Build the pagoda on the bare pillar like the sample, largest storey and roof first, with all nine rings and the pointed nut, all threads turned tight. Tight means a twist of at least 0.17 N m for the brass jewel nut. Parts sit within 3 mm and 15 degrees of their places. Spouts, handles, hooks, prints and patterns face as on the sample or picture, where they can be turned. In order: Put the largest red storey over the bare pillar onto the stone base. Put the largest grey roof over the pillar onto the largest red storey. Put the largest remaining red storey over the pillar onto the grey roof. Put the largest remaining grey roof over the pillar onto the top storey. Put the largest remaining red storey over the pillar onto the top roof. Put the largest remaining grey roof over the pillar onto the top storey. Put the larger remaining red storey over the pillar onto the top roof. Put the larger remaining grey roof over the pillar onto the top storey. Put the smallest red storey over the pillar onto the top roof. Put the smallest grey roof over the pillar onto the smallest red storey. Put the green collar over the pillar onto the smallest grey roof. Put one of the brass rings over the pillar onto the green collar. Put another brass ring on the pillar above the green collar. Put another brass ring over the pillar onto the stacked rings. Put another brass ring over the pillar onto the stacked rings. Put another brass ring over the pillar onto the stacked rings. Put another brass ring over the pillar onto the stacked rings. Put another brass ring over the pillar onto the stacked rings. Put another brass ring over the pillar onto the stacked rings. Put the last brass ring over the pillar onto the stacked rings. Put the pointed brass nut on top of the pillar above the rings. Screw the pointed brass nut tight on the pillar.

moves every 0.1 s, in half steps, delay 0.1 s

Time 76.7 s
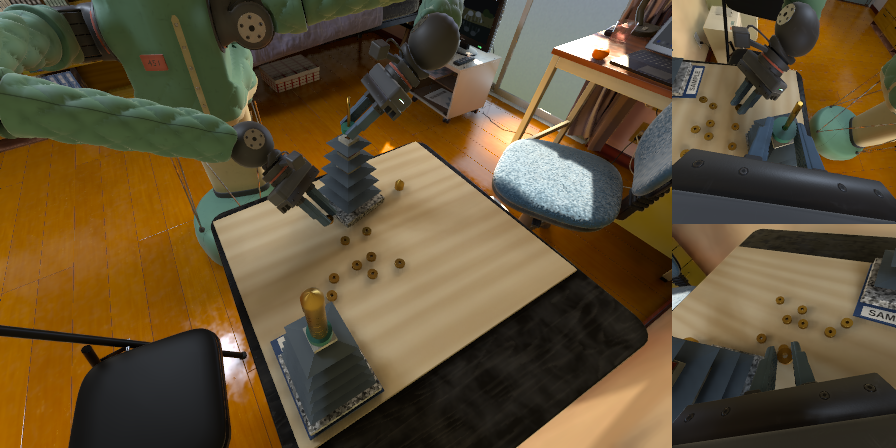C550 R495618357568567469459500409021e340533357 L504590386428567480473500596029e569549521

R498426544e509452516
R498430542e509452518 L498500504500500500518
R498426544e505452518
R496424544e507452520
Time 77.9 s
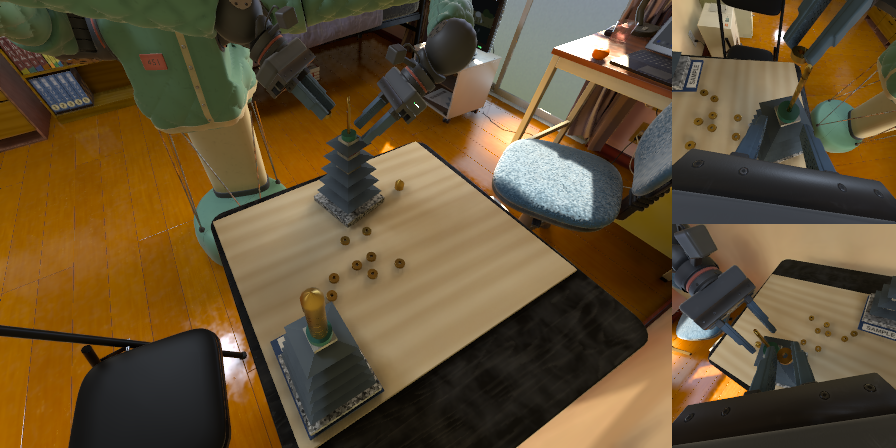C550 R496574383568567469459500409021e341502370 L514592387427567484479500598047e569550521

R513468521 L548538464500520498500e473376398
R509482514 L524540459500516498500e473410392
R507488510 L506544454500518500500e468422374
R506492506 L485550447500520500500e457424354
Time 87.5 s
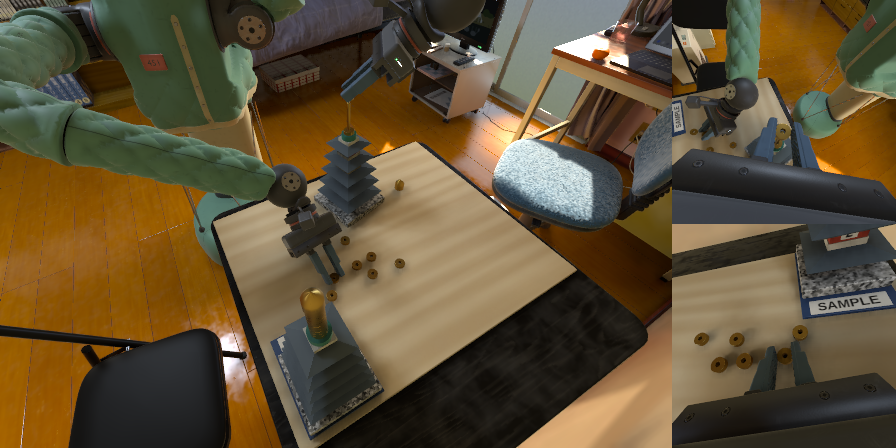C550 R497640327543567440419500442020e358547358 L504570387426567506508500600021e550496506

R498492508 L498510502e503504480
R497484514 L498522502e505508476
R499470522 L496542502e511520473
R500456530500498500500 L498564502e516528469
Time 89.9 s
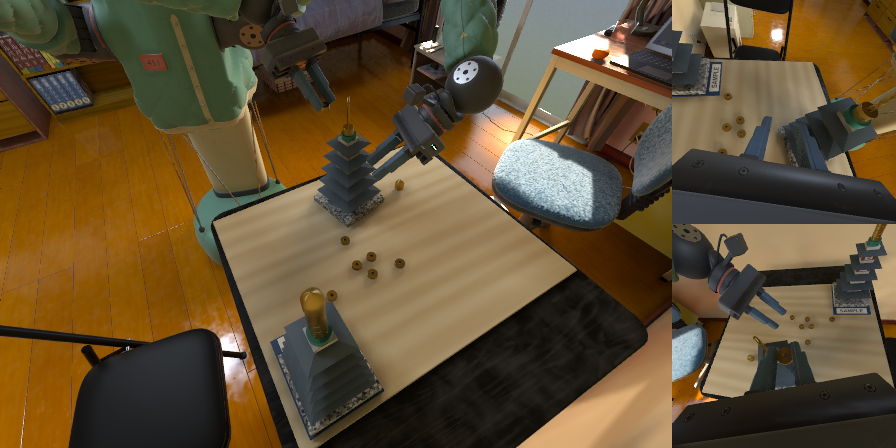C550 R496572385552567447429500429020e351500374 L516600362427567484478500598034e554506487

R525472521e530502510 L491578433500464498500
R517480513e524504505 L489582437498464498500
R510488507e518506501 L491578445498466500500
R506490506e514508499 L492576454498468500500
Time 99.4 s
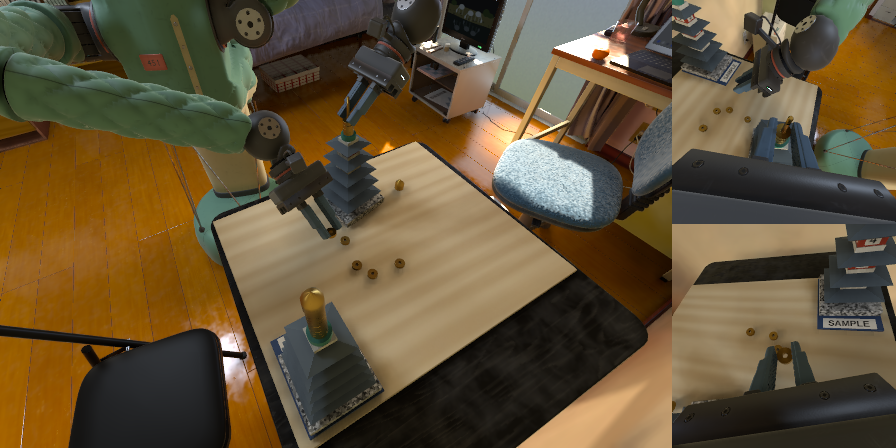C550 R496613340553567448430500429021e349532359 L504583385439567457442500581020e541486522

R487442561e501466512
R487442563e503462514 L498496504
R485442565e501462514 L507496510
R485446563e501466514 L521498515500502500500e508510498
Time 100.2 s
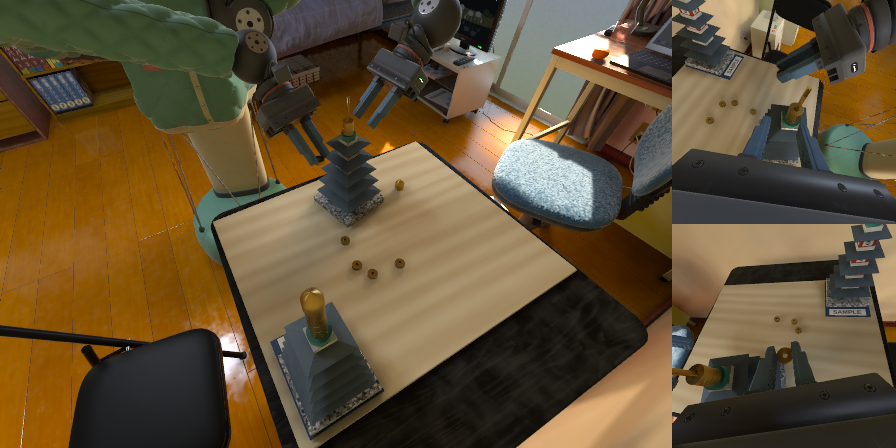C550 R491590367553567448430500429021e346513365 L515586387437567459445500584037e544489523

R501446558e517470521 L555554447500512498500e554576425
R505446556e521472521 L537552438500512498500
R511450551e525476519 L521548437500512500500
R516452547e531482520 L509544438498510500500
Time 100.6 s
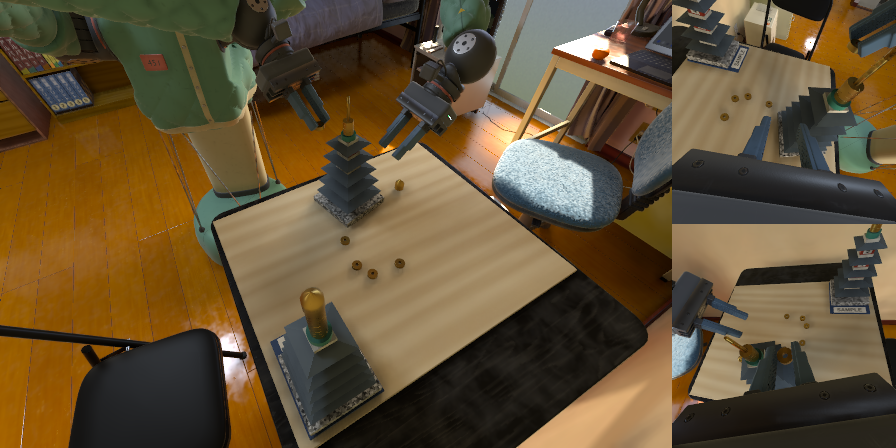C550 R493578381553567448430500429021e349503371 L526599373433567467455499589037e555505506

R520454541e533486520 L503544436498510498500
R524460531e533492516 L499544438500510500500e505532396
R527466523e535496514 L495544436500510500500e486510379
R523472517e532500510 L494550430498510500500e473502362
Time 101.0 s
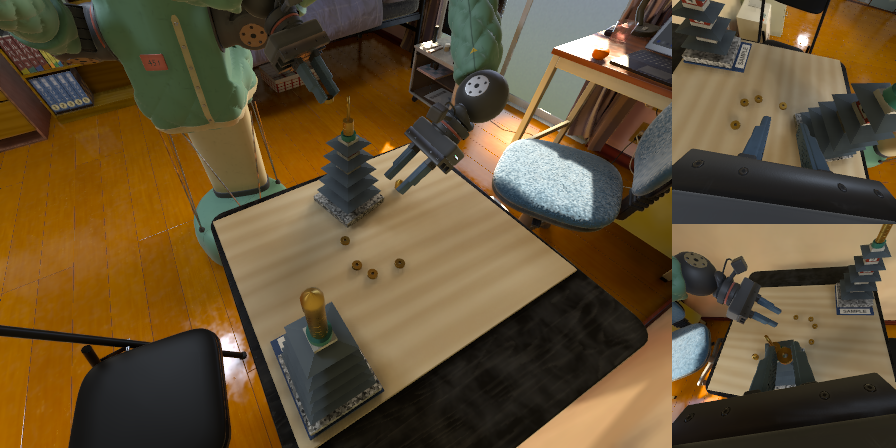C550 R497571387553567448430500429021e353499375 L527608361431567471461499592037e556510492

R515478511e526504507 L494554426498510500500e477522365
R512486509e522506503 L498560426498512500500e486548375
R508492508500498500500 L505564432500512498500
R506492506 L511558442500510498500
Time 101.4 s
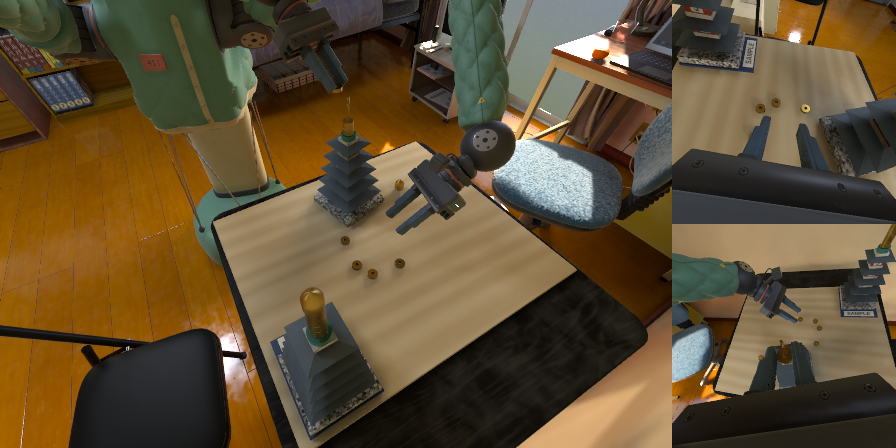C550 R501567389553567448430500429021e356498377 L527621345429567477470500595037e551512466

L510542462
L509524476498502500500
L505508490
L502502496
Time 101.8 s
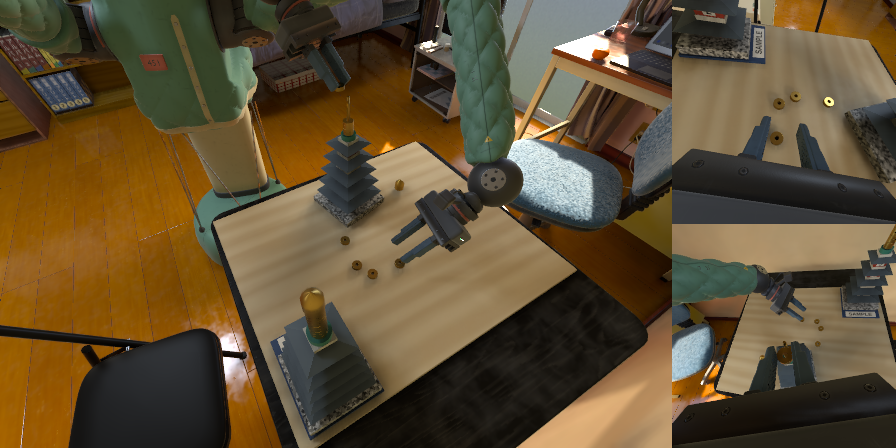C550 R502567390553567448430500428021e357497378 L530630337428567480474500596037e550521453

hold
hold
hold
hold
R502498496 L498508502
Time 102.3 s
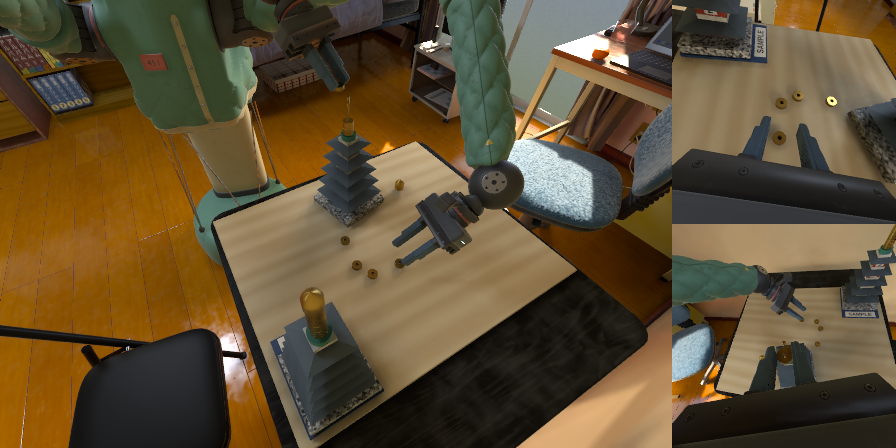C550 R502567389553567448430500428021e357497377 L530630337428567480473500596037e550522452

R511500489 L498522502
R517502483 L500532502
R517502483 L500534502
R511500489 L498526502
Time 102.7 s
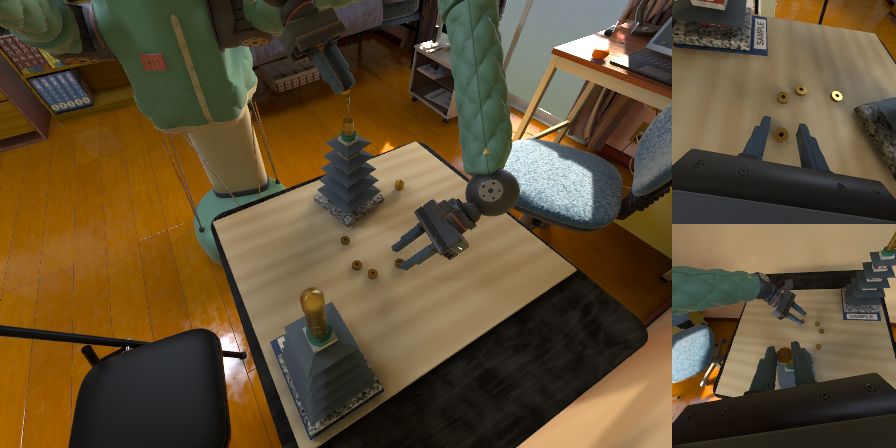C550 R505568386553567448430500428021e358499377 L530636337428567480473500596037e550525451

R504498494 L498510502500500500478
R500500500 L498500502
R498504502
R498506502
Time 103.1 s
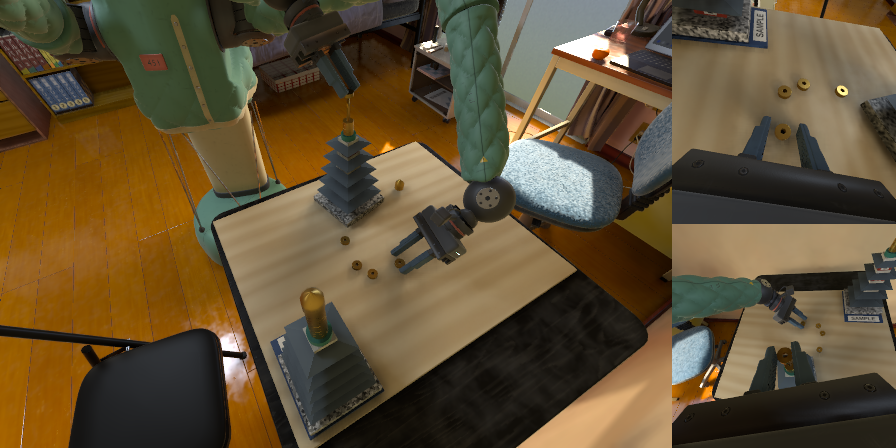C550 R506568385553567448430500428021e360500377 L530639337428567480473500596026e551527449

R498504502 L498496502
R498502502
hold
hold
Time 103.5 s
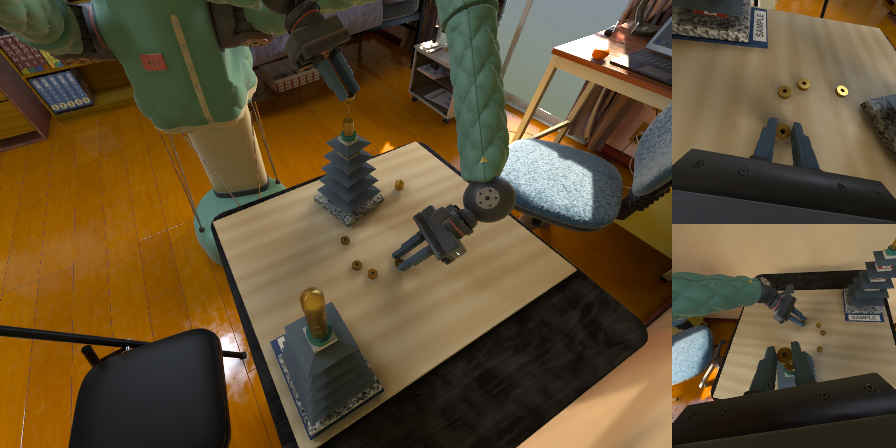C550 R506570385553567448430500428021e360501376 L530639337428567480473500596021e551527449

hold
R496504502 L496490504
R496514502 L494480508
R498530504e518522495 L489462513e496488502
R498540504e522526495 L487448519e495476510
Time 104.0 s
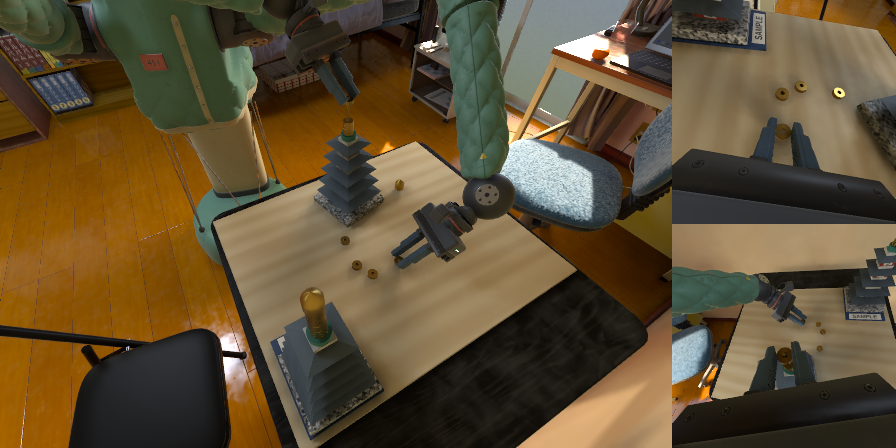C550 R506572385553567448430500428021e360502376 L529637338428567480473500596021e551526451

R498550504 L485436527e497470522
R498560502504500506500 L484430535500500500500e500466536
R500562502 L486428539
R502516498 L486424545
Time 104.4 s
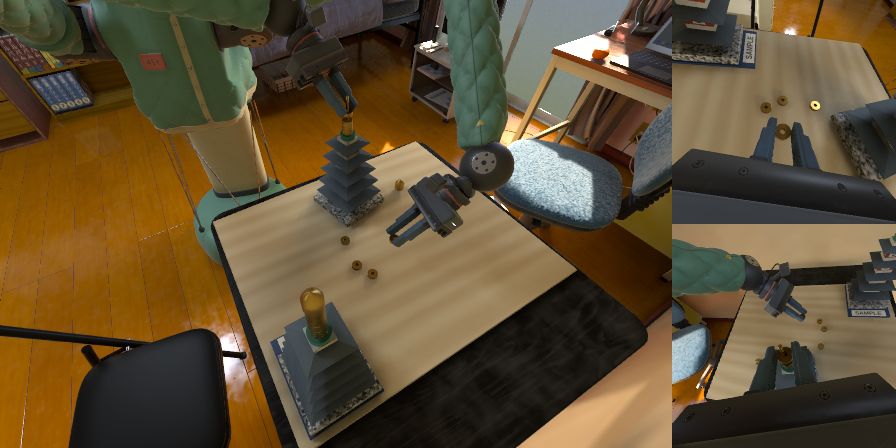C550 R506580385553567448430500428021e362504375 L526624344429567479473500596021e551517458

R494494504 L479416551
R494494504500500498516 L479420553e498464546
L481424553e496466544
L485430551e496470544
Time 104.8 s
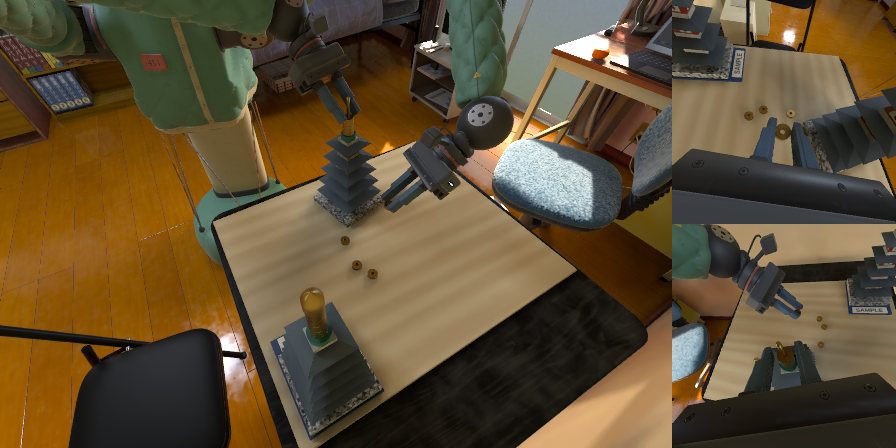C550 R506581385553567448430500428037e363506375 L523608354428567479473501596021e551507473

L485432551e496474548
R498496502 L485432553e495474550
R488494509 L483430555e493474552
R475494517 L483428557e491474552
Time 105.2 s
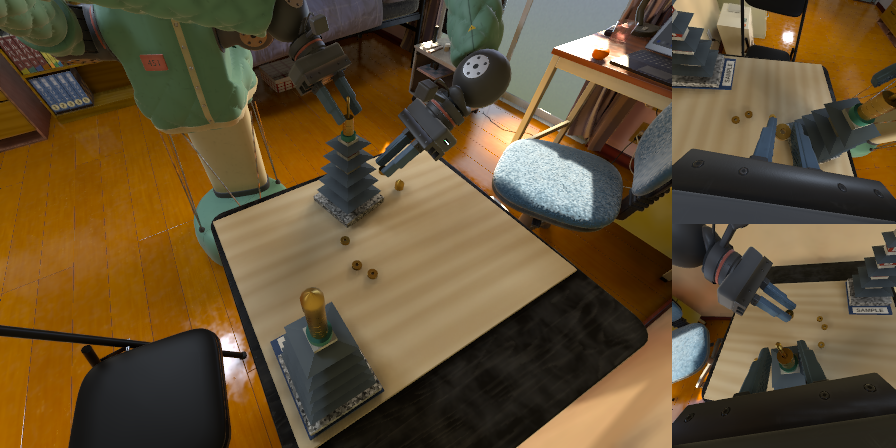C550 R506581385553567448430500428037e363506375 L520594365428567479473500596021e549499487

R455496518 L483432557e491476552
R441498511 L483434555e489478550
R440510493500498500500 L481434555e487478551
R449522471500494500500 L479436555e485480549
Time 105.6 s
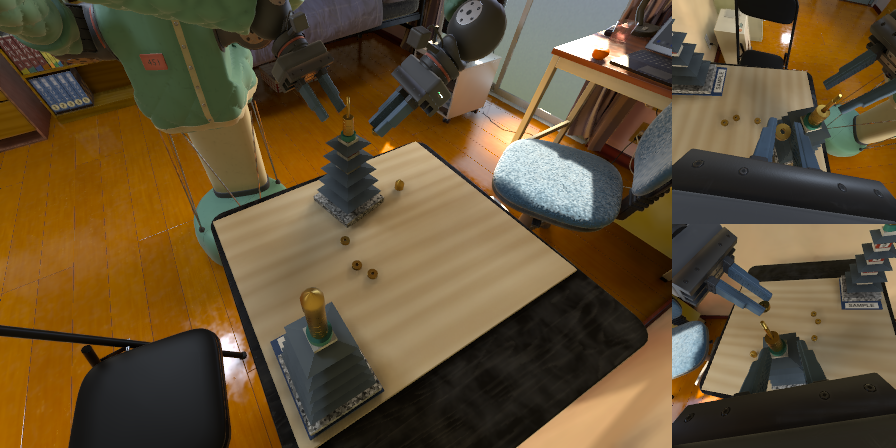C550 R497581388554567448430500428037e356503373 L517580377428567479473500596021e546491502

R467536446500490502500 L481442549
R486544429500488502500e468550464 L484452539
R504552418500486500500e482558465 L486464529
R518552419500484500500e496560470 L487476519
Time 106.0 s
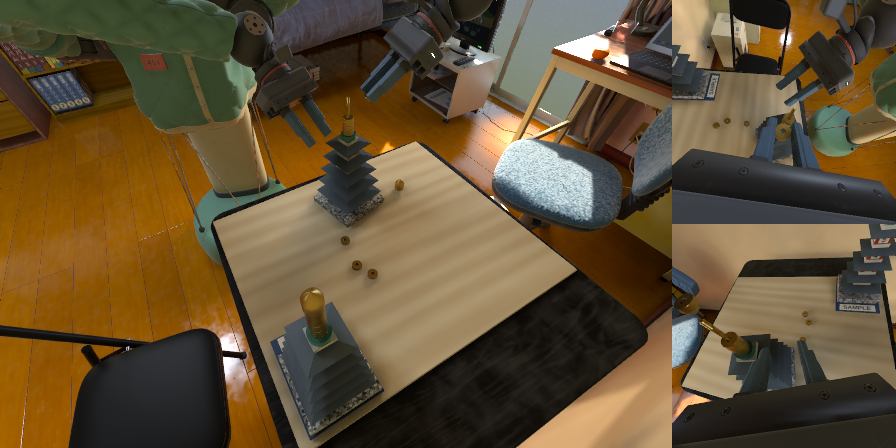C550 R491590375557567452436500423037e347509367 L514569386428567480473500596021e542486515

R530556421500484500500e507562474 L491484512
R536556428500484498500e517564479 L494490508
R538560430500484498500e525566481
R537562434500484500500e531564484
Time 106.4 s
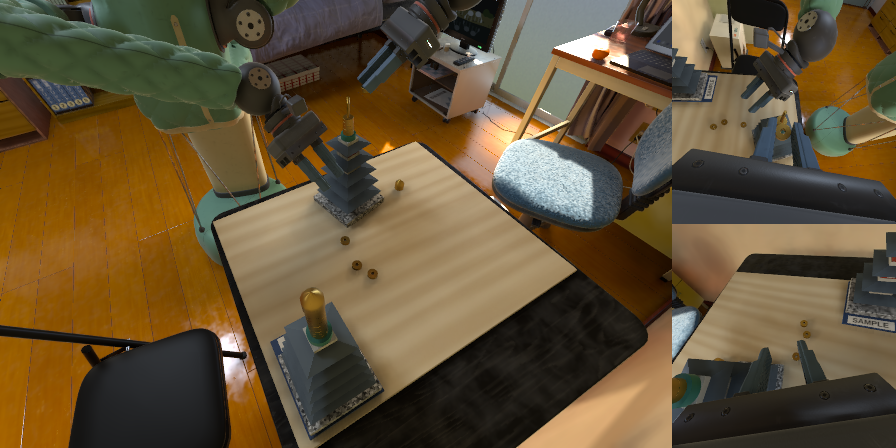C550 R498603358562567460446500416037e346521362 L512567388428567480473500596021e540485518

R537566438500484500500e535566486
R535568440498486498500e537564490 L498496502
R529572445498488498500
R521570451500490500500
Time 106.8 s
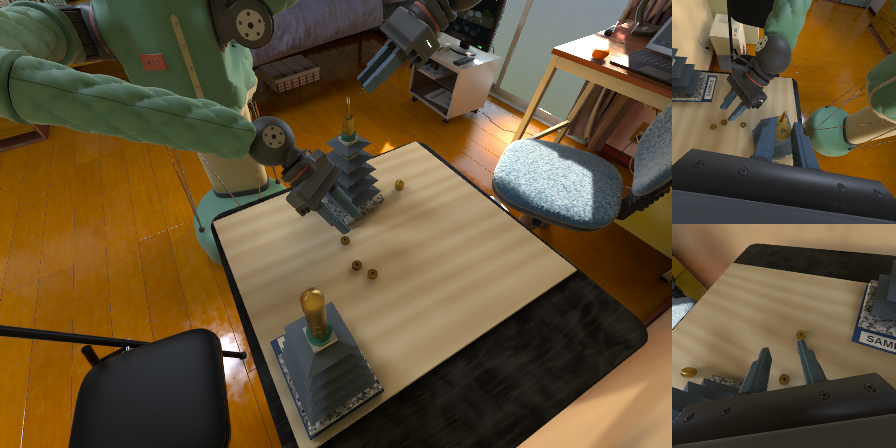C550 R507620342567567468456500410037e352536358 L512567388428567480473500596021e540484518

R512556463500494500500
R505538476e524536499
R501520488
R500508496
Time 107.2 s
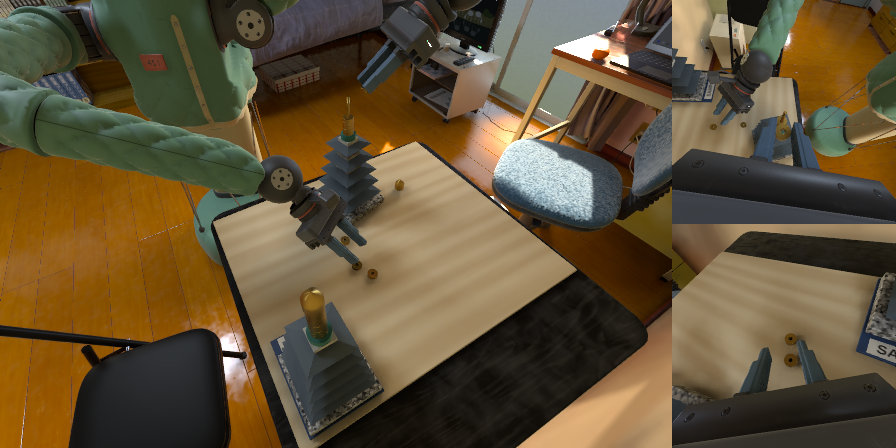C550 R509630336567567470459500409037e355543358 L512567388428567480473500596021e540484518

R498502498
hold
hold
hold
R498510502 L484498499
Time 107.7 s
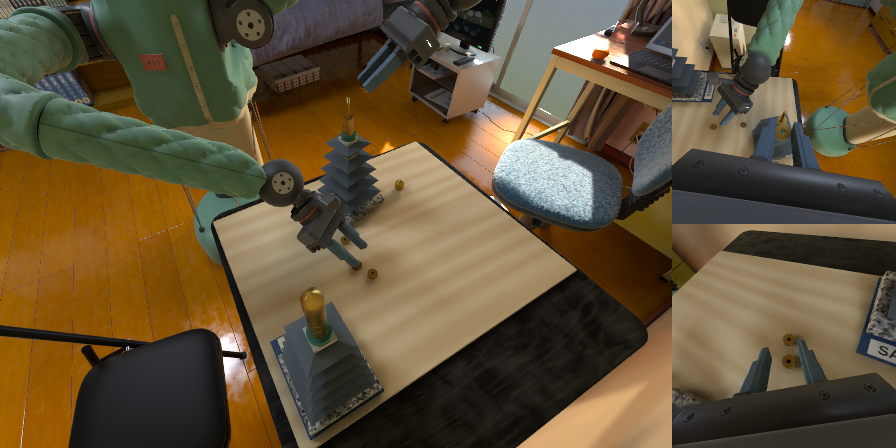C550 R510631336568567469459500409037e355544357 L512567388428567480473500596021e540484518

R498522502 L472498495
R498534502 L462500490
R498534502e516534499 L460500490e500496468
R498528504e516528501 L468500494
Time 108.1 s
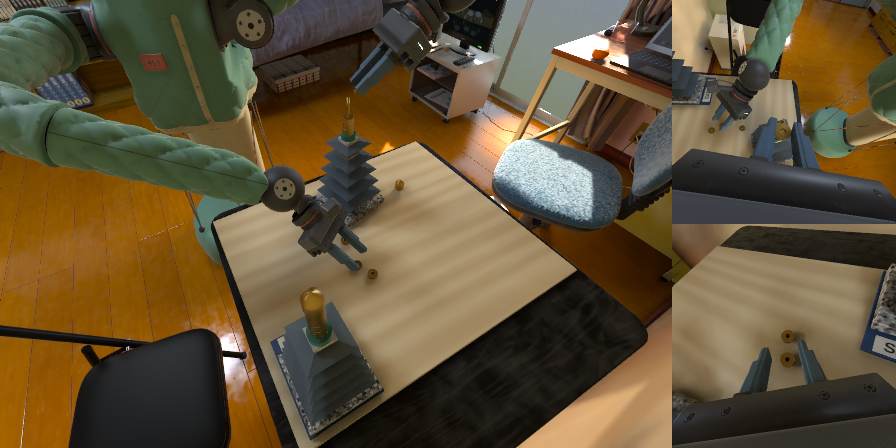C550 R510635335567567469459500409037e356548357 L508567387428567480473500596021e540484517

R498512502500500500478e516516503 L480498499
R496502502e512510503 L492500502
Re512508503 L496502502
L498506502
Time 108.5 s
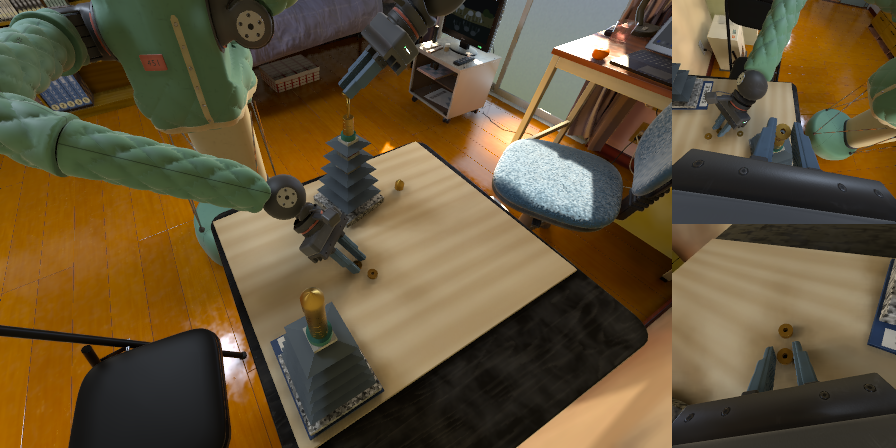C550 R510640336567567469459500409021e356551357 L503568386428567480473500596021e539483515

R498498502 L498504502
L498502502
hold
hold
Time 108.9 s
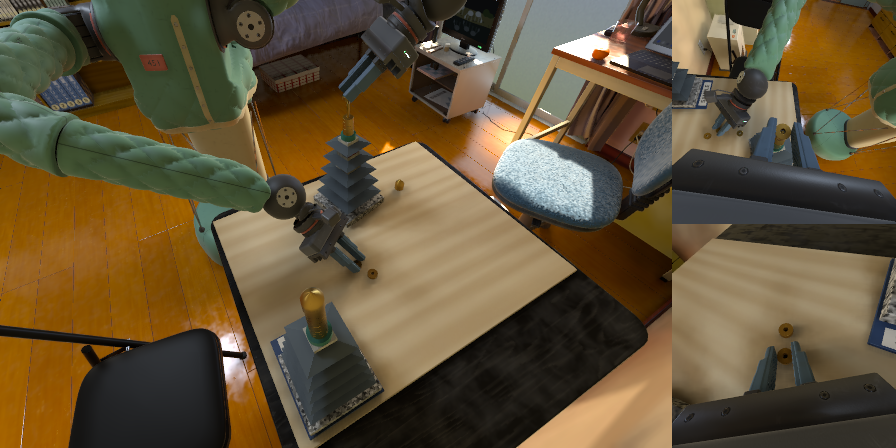C550 R510640336567567469459500409021e356551356 L503570386428567480473500596021e540483515

hold
R496490504 L498508502
R494480508 L498522502
R491464516 L498534502
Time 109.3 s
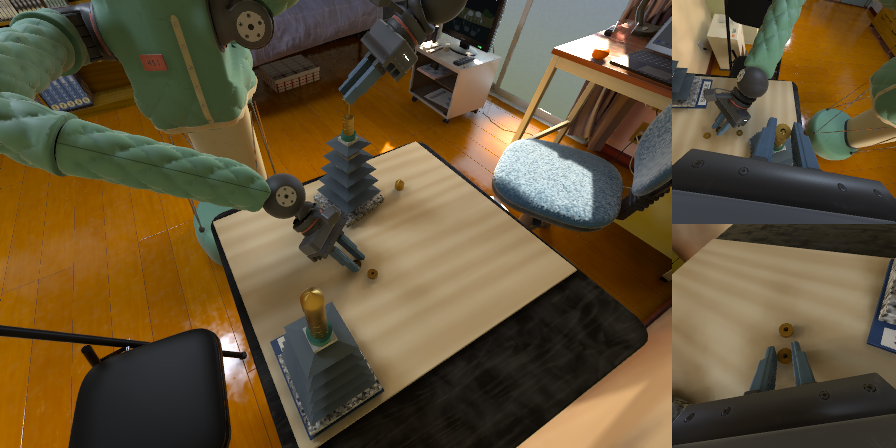C550 R509639336567567469459500409021e356551356 L503572386428567480473500596021e540484514

R487450525e496470504 L496536502e518518471
R484438535e494458506 L496526502
R482430545e494454508 L496514502
R479430549e490456507
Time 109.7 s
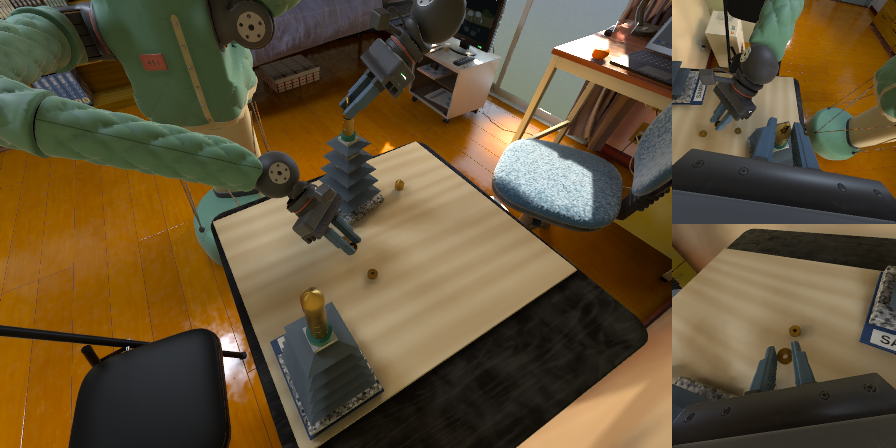C550 R507628342567567469459500409021e353544357 L503579386428567480473500596021e542486512

R477428551e486456507 L498498502500500500516
R477428553e490454509
R477430553e489454511
R477432553e489456511
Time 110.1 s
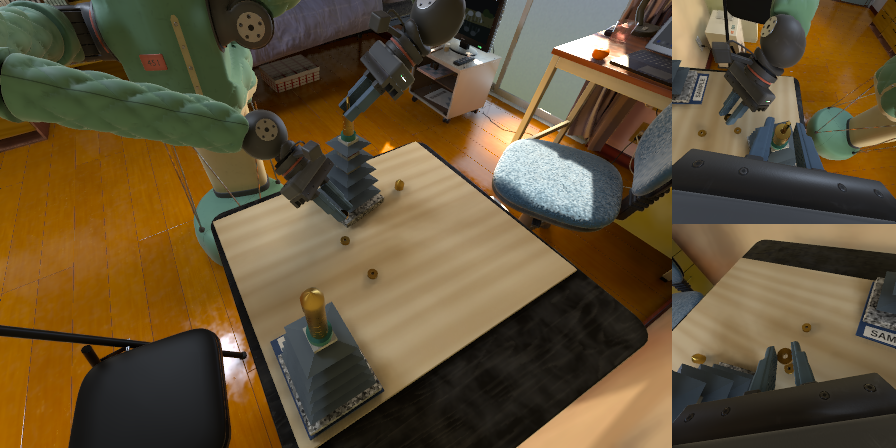C550 R502613352567567469459500409021e348532358 L503579386428567480473500596037e543487512

R477432553e487458511 L500496502
R479430553e489456513 L510496505
R479430553e493456516 L526498503
R481432553e493458516 L548504494
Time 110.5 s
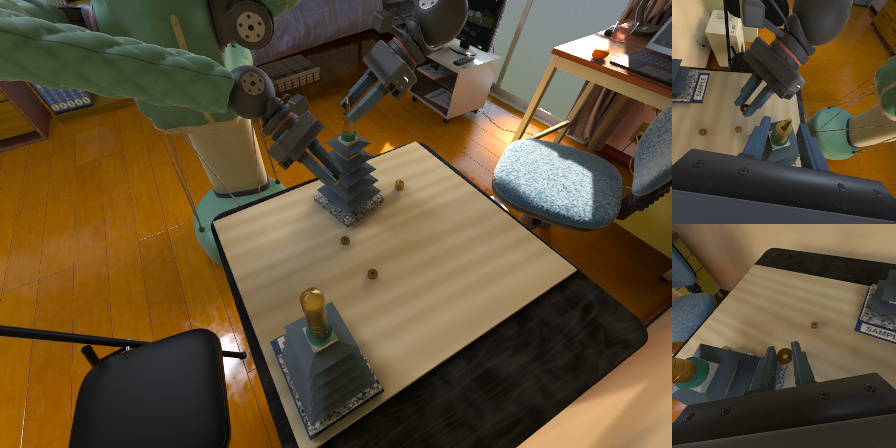C550 R498599363567567469459500409021e343521361 L505579386428567480473500596037e543487512

R483428553e495456518 L569514480500500498497
R487430555e499456520 L572532460
R489430554e501458522 L559546441
R495432554e507462522 L534556426
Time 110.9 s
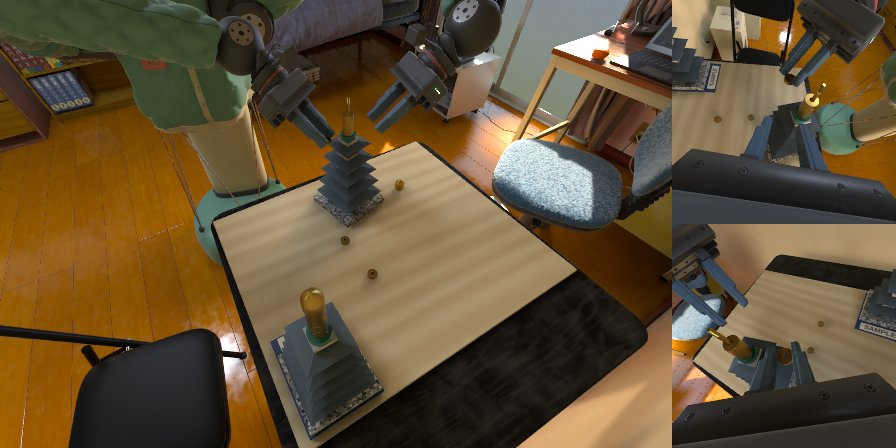C550 R495584375567567469459500409021e340510365 L519584379428567481474500596034e546491507

R499432554e513464523 L512560419
R505440550e519470521 L490560417
R512448543e523478519 L476562419498498500500
R511464529e523488513 L468564420
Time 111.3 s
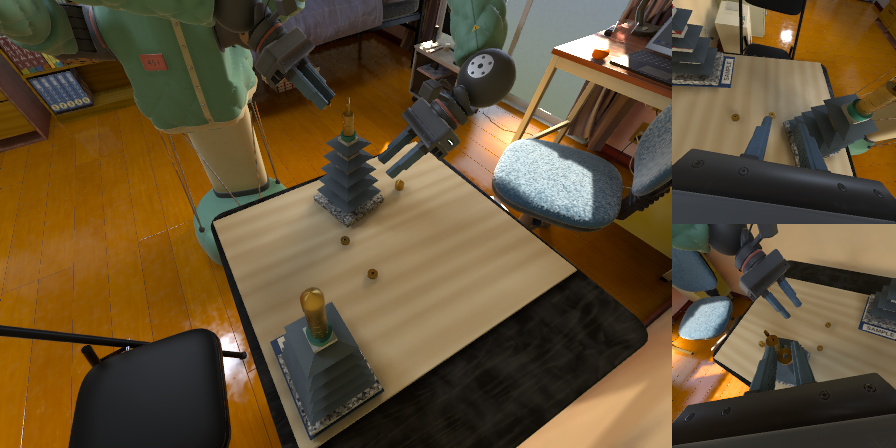C550 R497570386567567469459500409021e342499372 L521600360428567481473500596034e550501482

R509474518 L466566424
R505484512 L466570424
R504490508 L470572426e488554389
L480574429e485556393
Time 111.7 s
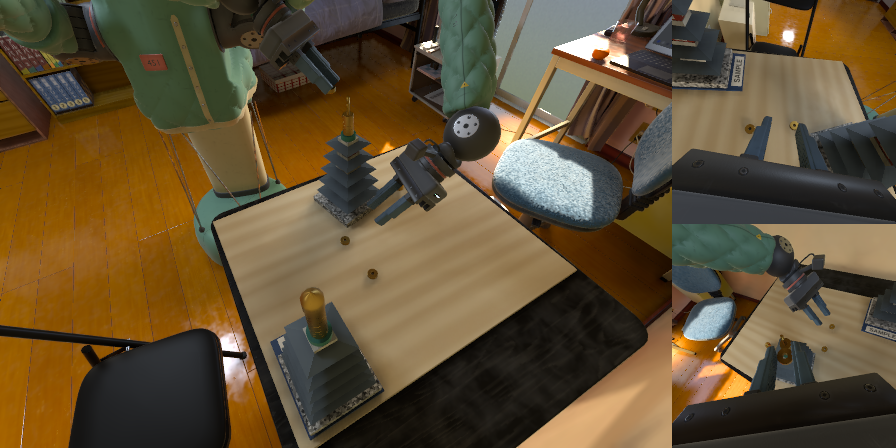C550 R498567389567567469459500409021e343497374 L515615343428567480473500596034e548510462

R498496504 L487572435e485562401
L495558450
L500540468
L501520480
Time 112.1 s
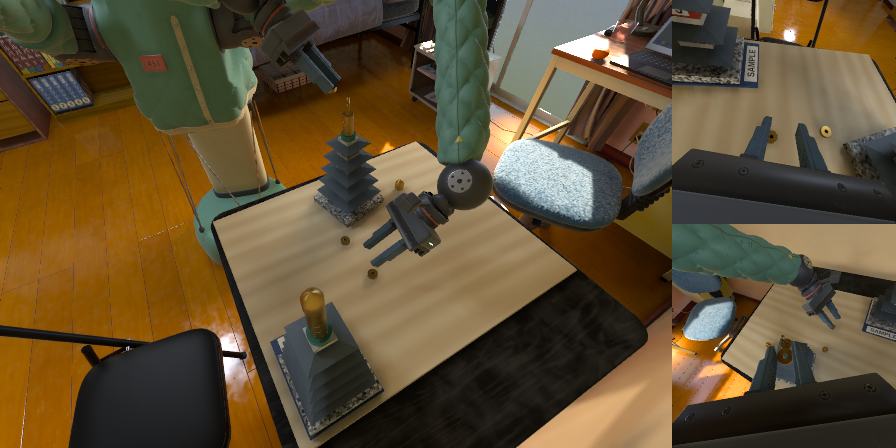C550 R499567389567567470459500409021e343497374 L514628333428567480473500596034e546517450

L500508492
L498502498
hold
hold
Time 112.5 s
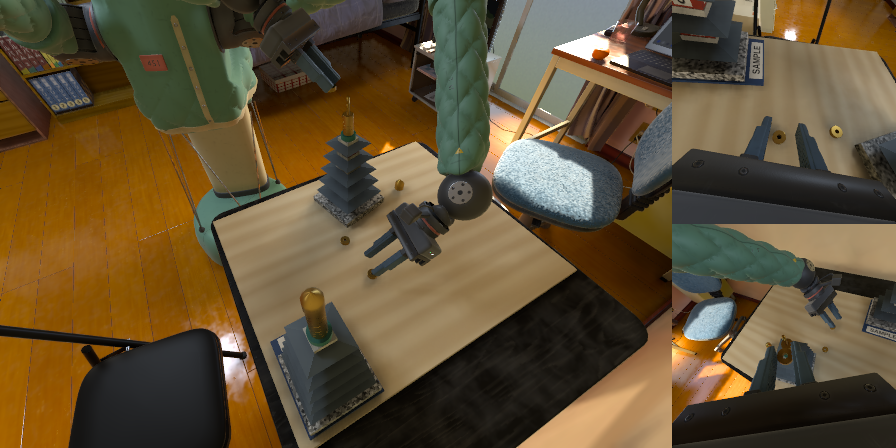C550 R498567389567567469459500409021e343497374 L515631331428567480473500596034e546520446

hold
R508498496 L498506502
R520500491 L498520502
R533502486 L498532502
R535502484 L498536502
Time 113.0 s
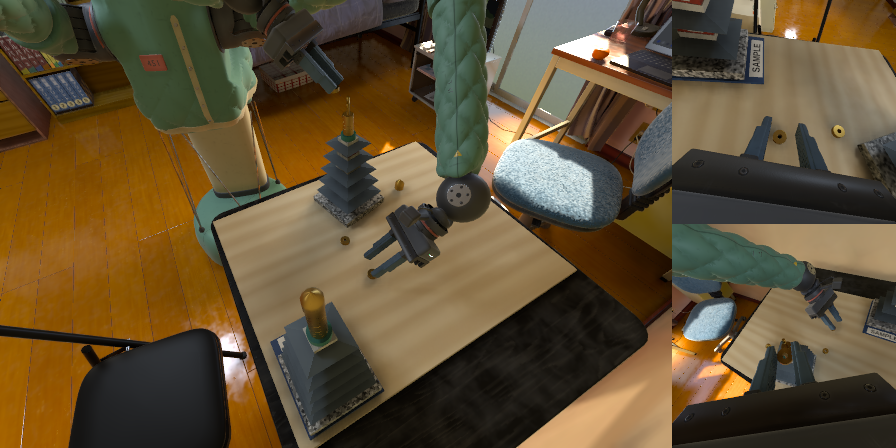C550 R501567388567567470459500409021e345498374 L515633330429567480473500596034e546522445

R524500491 L498526502
R510498497e520512497 L498512502500500500481
R500498500e514510497
R498502502e512514495
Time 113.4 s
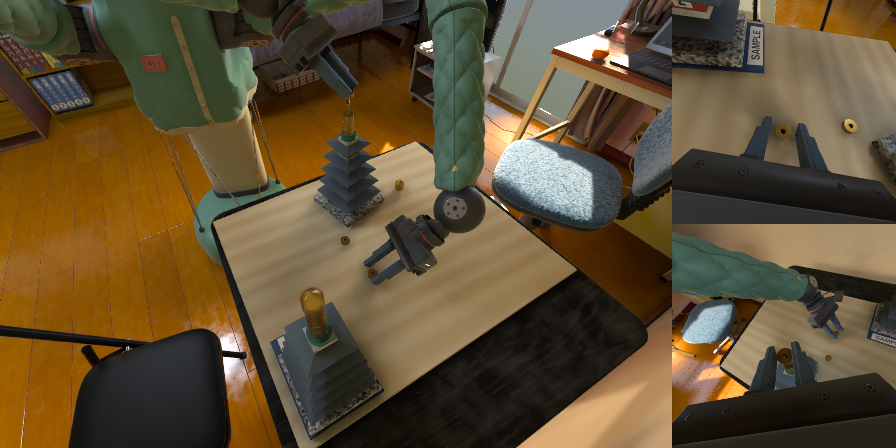C550 R507568385567567470459500409021e350500374 L515640330428567480473500596030e547525444

R498506502e512518493
R498506500e512516495
R498502502
hold
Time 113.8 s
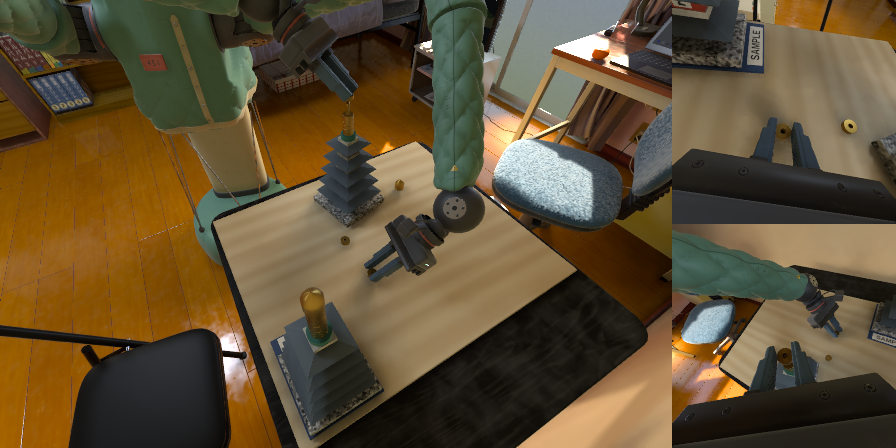C550 R507570385567567469459500409021e350500374 L515639330428567480473500596021e547525444

hold
hold
R498508502 L498490506
R498518502 L497482512
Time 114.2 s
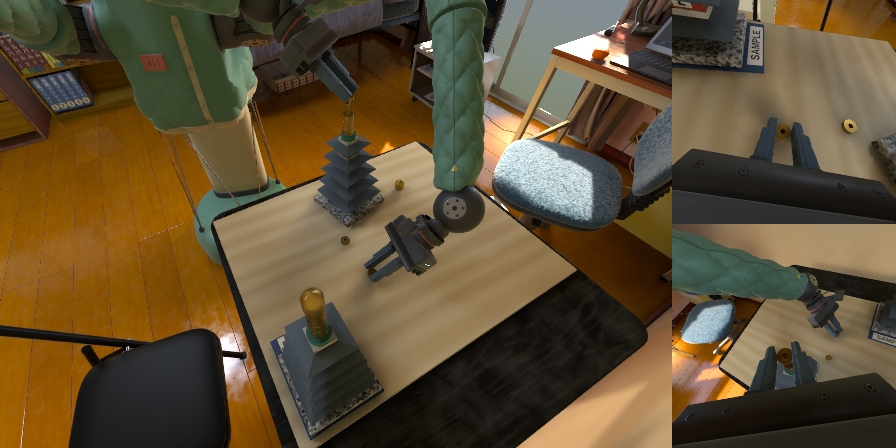C550 R507570385567567469459500409021e351500374 L515639330428567480473500596021e547525444

R498528502 L499466522
R498528502 L498452532e501478518
R496522502 L498438542
R496512502 L497430550
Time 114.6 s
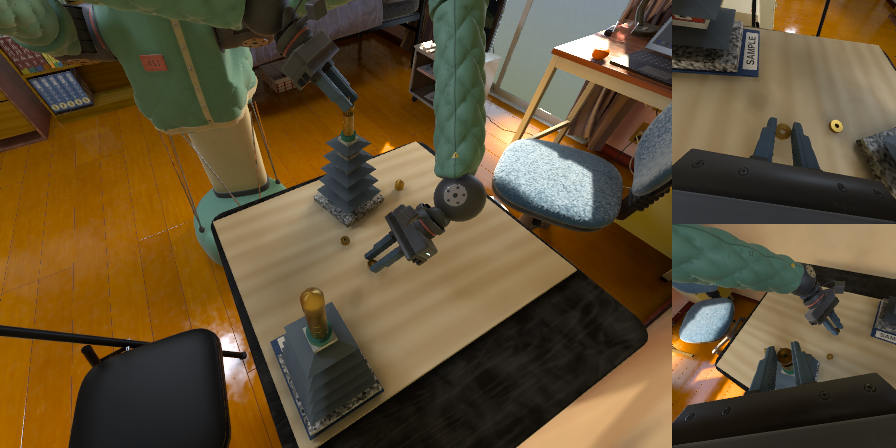C550 R507575385567567470459500409021e352503372 L515634334428567479473500596021e548521449

L499428554
R498498502500500500516 L499428554
L499426554e502466548
L497426554e500466548
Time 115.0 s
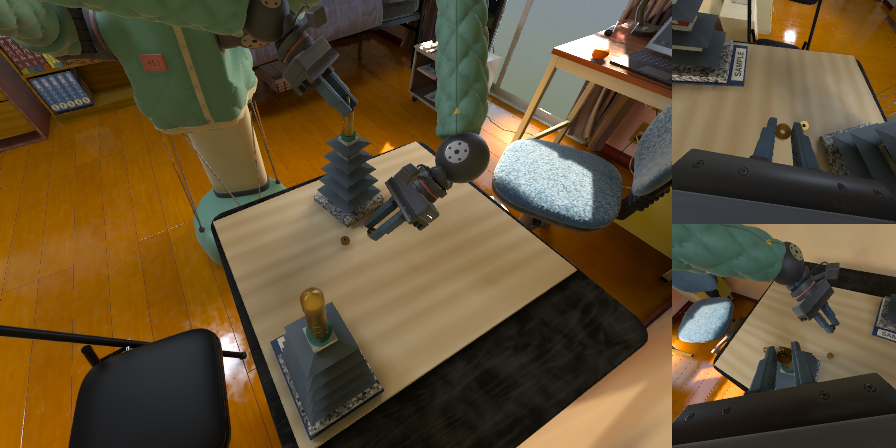C550 R507577385567567470459500409021e352504372 L515619345428567479472500596021e550511463

L497426556e499468550
R496496504 L499428556e499474552
R486496507 L499428556e499476554
R470498506500498500500 L499430556e497476552
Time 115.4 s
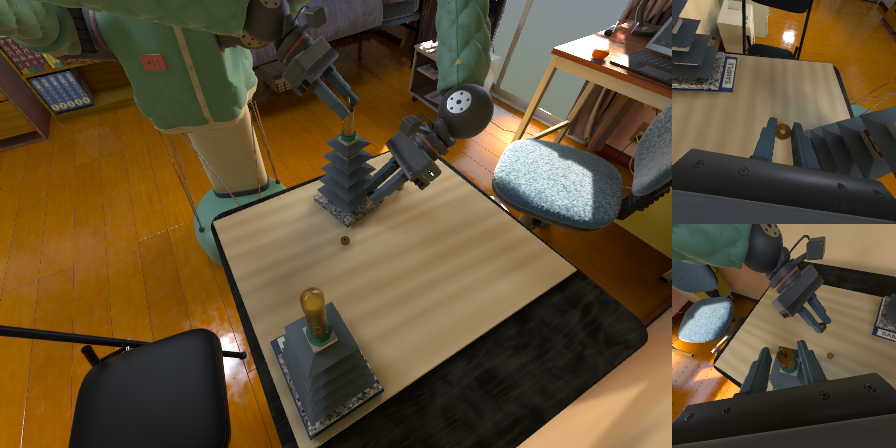C550 R507577385567567470459500409037e352504371 L515604357428567479472500596021e549502478

R450500497500494500500e461504486 L497428556
R437508483500492498500e443512479 L497430556
R440526463500488498500 L497430556
R455546444500486500500 L497432556
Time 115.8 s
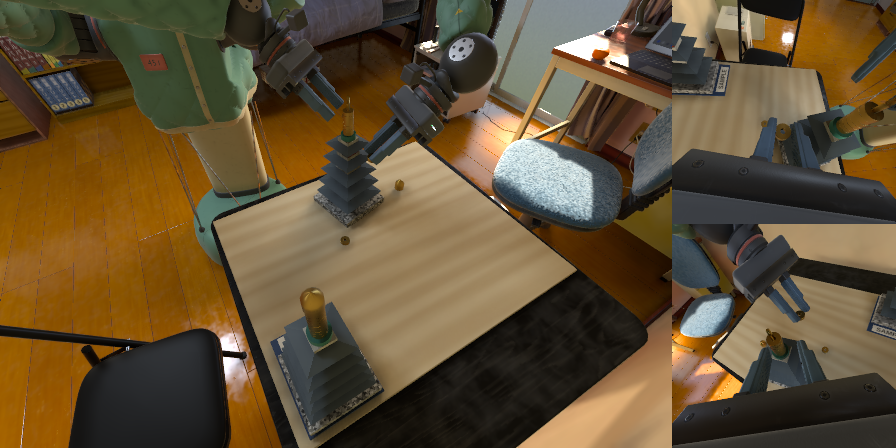C550 R497578384569567472462500407037e342504369 L515590369428567479473500596021e548495494

R475566433500484502500e474558465 L499432558e489480554
R494578432500482500500e494562470 L499434558e485478551
R509588436500482500500e512568471 L495438554e486480545
R517588445500484500500e527568475 L494450544e488488533
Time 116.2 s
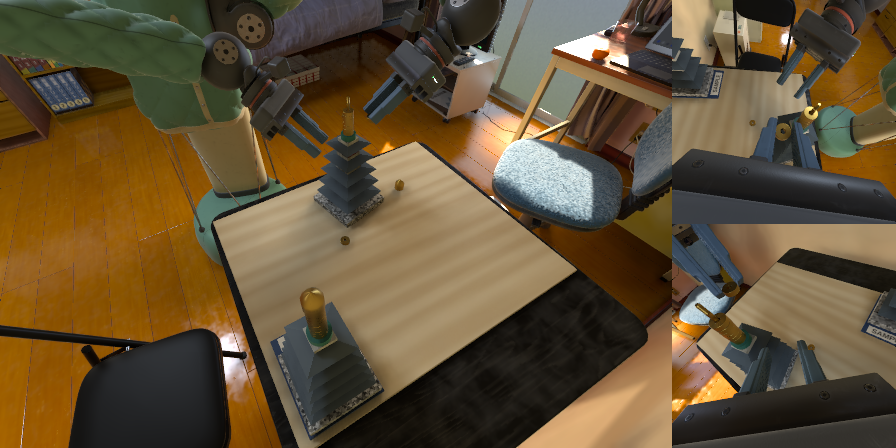C550 R492592371572567481474500404037e334515362 L515576381428567479472500596021e544489509

R527590451500484500500e539568480 L494462532e493492520
R530592455498482500500e547568484 L495474524
R534592462498484500500e553570487 L497482514
R532590468500488500500e551574489 L498488508
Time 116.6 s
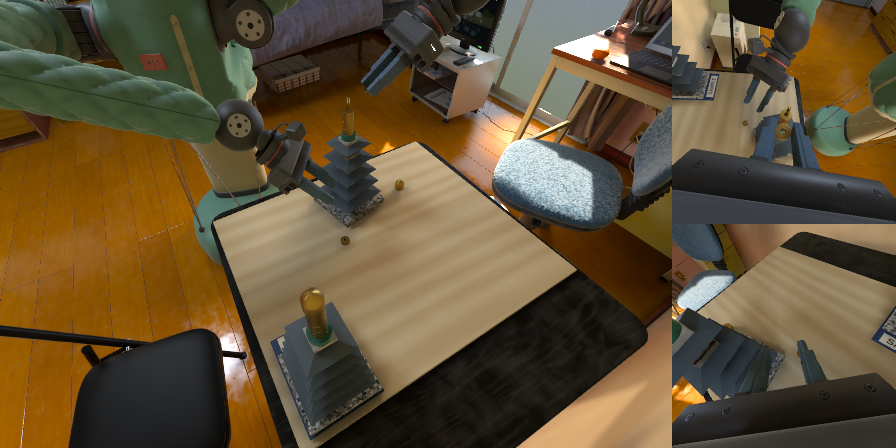C550 R497612359573567490486500401037e339528358 L514568388428567480473500596021e541486518

R525574479500492498500e546564492
R515552485e532554494 L496496504
R506528494e524534497
R500514498e516524499
